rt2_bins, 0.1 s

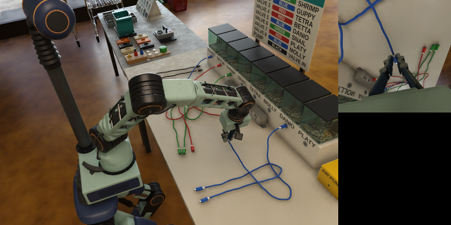R 489 -62 97, 2 34 -94, -100 7 0, 13. Base. Camera 75 -794 929, 18 75 -63, 94 -32 -10

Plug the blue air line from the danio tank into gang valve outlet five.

0 128 128 128 128 128 128 255 128 128 128
